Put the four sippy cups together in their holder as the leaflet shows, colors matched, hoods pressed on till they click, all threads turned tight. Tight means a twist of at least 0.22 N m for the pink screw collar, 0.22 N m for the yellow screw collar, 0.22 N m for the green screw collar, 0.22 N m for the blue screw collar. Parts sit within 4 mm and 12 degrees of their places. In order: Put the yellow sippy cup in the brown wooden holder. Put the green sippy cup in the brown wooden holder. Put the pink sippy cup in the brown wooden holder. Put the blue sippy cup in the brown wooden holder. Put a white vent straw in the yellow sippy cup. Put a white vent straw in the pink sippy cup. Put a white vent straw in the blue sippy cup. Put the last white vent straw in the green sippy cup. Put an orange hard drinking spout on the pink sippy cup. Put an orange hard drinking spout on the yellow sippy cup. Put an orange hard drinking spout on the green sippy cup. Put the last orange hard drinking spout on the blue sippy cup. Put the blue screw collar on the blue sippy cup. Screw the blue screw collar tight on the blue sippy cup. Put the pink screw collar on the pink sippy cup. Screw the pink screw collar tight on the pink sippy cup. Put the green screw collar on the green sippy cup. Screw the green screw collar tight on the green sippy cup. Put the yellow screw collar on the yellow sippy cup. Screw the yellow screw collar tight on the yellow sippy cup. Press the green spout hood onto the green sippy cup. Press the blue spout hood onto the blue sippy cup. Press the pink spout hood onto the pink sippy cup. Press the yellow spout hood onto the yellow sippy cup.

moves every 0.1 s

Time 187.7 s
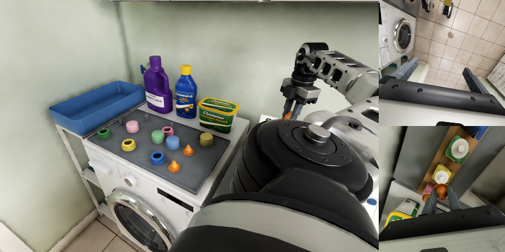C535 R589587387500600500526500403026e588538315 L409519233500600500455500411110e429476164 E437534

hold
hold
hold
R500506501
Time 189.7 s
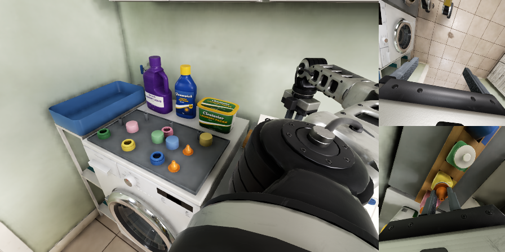C535 R593598387500600500526500403026e587541316 L409519233500600500455500411110e428476164 E437534

R500505500
hold
hold
hold
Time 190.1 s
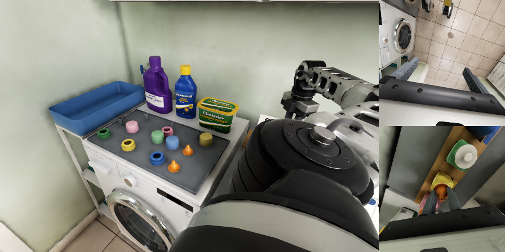C535 R593599387500600500526500403026e587542316 L409519233500600500455500411110e428476164 E437534

R500500500500500500518
hold
hold
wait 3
R500489500
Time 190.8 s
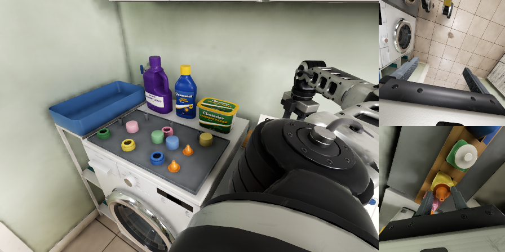C535 R593599387500600500526500403044e587542316 L409519233500600500455500411110e428476164 E437534

R499478500501500500500e502495498
R493472500e502493498
R485472499e501493501
R469483500e500495500
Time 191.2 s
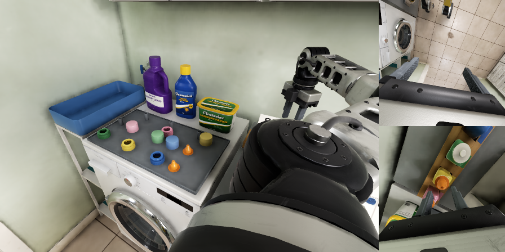C535 R590589387500600501526501403044e587539315 L409519233500600500455500411110e428476165 E437534

R456497500e499501501
R449506499e497504505
R448509499e495504508
R449511500e493505510
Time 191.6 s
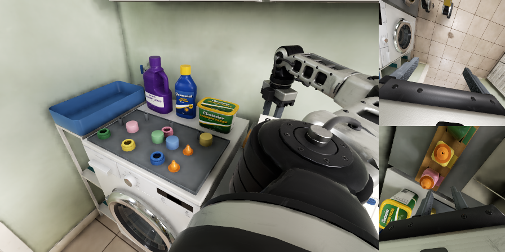C535 R572589387500600501526501403044e586540317 L409519233500600500455500411110e428476164 E437534

R450513499
R450515499
R451516499
R451516500
